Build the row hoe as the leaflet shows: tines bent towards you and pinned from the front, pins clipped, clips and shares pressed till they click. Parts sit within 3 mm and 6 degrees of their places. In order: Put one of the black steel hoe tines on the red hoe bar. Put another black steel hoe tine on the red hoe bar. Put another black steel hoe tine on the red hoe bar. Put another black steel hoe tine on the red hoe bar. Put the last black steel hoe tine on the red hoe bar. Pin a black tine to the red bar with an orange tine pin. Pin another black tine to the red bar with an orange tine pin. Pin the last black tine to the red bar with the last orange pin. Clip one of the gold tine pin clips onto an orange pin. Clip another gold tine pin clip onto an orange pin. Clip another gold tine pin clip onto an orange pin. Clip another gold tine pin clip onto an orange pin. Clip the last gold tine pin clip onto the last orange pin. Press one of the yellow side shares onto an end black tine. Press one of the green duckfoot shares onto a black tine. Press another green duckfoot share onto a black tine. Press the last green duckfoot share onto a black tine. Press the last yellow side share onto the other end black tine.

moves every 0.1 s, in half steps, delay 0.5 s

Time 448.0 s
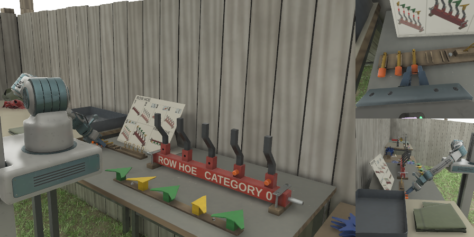C511 R399624671547571553574500433016e348533572

R554468416
R558472415
R561476416
R563478417
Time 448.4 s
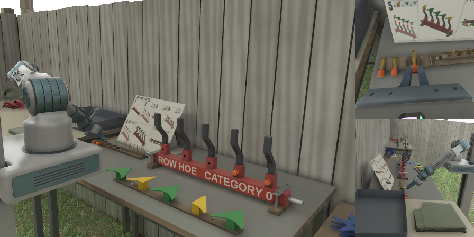C511 R404613664547571553574501433016e346521570

R565482416
R565486416
R566488418
R566490420500498500500
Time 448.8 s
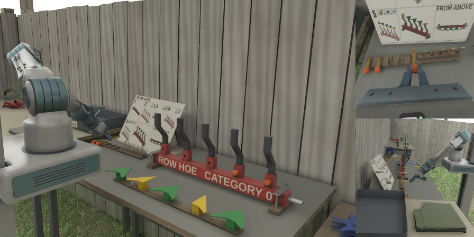C511 R416607645547571553574500433016e348504568

R569494421
R571496421
R572496422e566490516
R572498422e568496517
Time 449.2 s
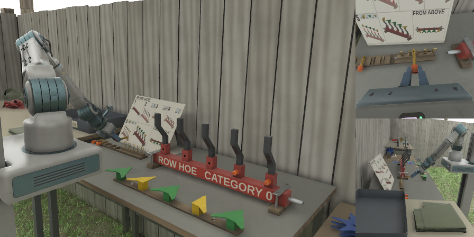C511 R430603627547571553574500433016e358492569

R572500422e573502518
R572500422e577508518
R574502424e583512518
R574504424e587518517
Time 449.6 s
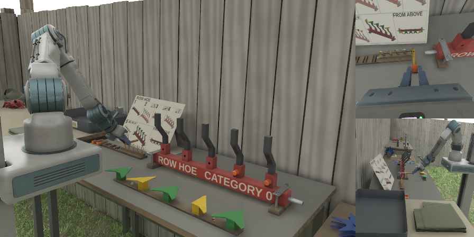C511 R445602610547570553575500434016e372485572

R574504424e588522512
R574502424e592522507
R575502425501500502500e595524503
R575502425e597526496
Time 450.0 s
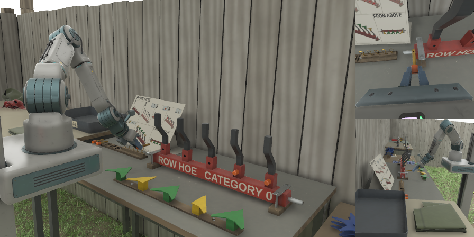C511 R461602593547570553575500434016e387486576

R575504425e598528489
R575504425e598528483
R577504427e595528480
R578504429e592528472
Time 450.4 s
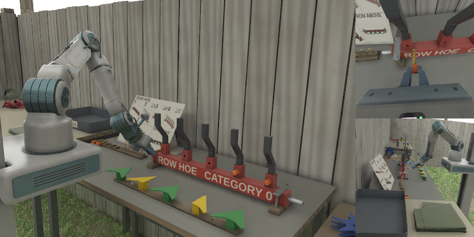C511 R478603576547570553575500434016e407490578

R578504429e590526467
R579504430e584526462
R575504438e573524462
R566506448e562522464
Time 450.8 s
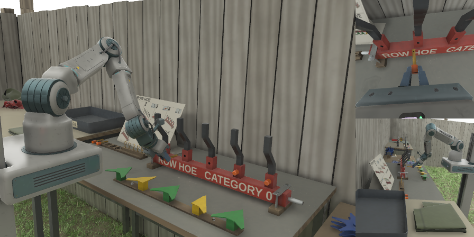C511 R494603560547571553575500434016e429496576

R553504470e542516474
R539504490e522510485
R522502502e507504495
R508500505e500502500
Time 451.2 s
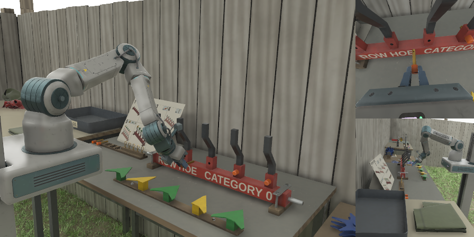C511 R511604545547571553575500434016e448502569

hold
R501500502
hold
hold
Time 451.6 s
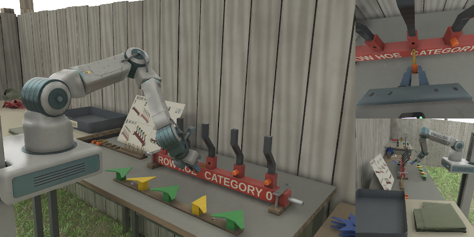C511 R522605539547571553575500434016e458506563

hold
R501498504
R505498507
R505498509
R507498508
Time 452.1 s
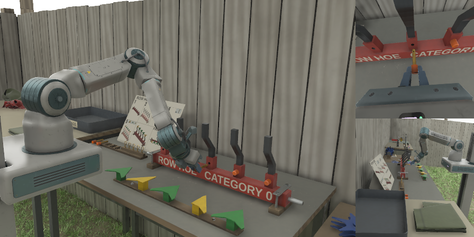C511 R523605540547571553575500434016e458506563

R507498508
R507498508500498500500
R505498509
R507498508
R507500508
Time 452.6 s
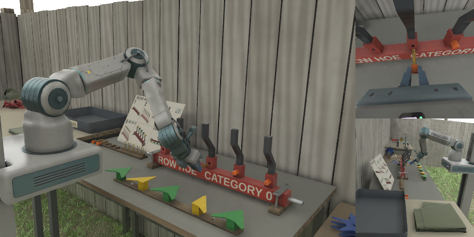C511 R523605541547571553575500434016e458506564

R507500508
R507500508
R507500508
R507500508
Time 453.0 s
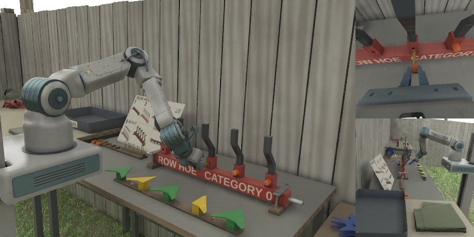C511 R525605543546571553576500435016e458505564

R507500508e496506506
R507500508
R507500508
R507500508
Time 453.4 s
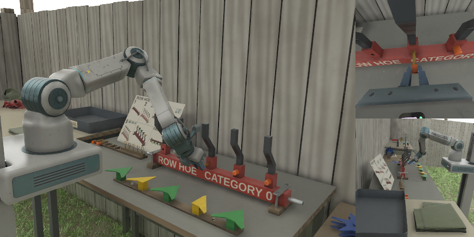C511 R527605545546571553576500435016e458505564

R507500508
R508500510
R508500510
R507500508
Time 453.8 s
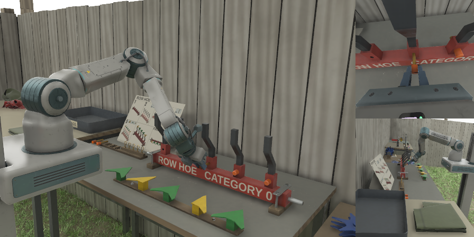C511 R528605547546571554576500435016e457506564

R507500508
R507500508
R507500508
R507500508
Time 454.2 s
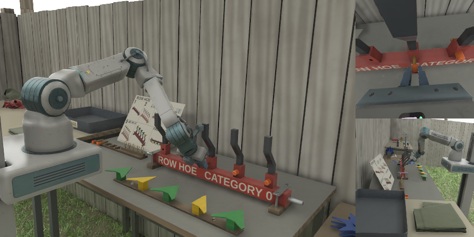C511 R530605549546571553576500434016e457506564

R507500508
R507500508
R507500508
R507500508
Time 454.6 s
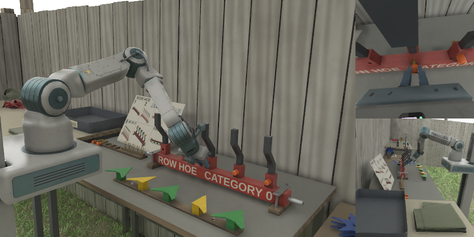C511 R531605550546571554576500435016e457505564

R507500508
R507502508
R507502508
R508502510e496508506
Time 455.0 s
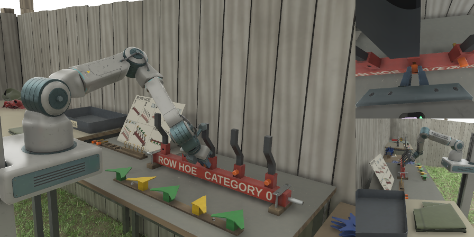C511 R533605552546571554576500434016e457505564

R503502501
Re503496497
hold
R501502502
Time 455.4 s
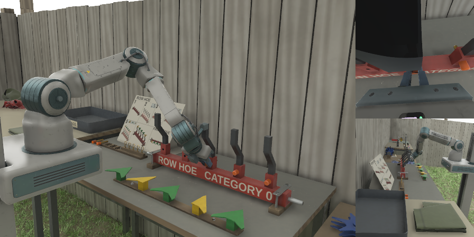C511 R534605554546571553576500435016e457505564

hold
hold
R501502502500500500516
hold
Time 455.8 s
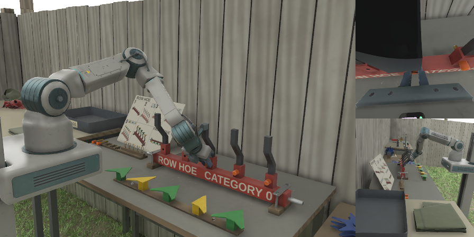C511 R534605554546571553576500435016e457505564

hold
R500498500
hold
R490494491
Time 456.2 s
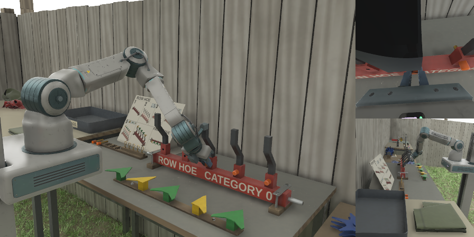C511 R534605554547571553575500434016e457505564

R478490476
R463484480
R448484498e471480515
R435484526e450476527
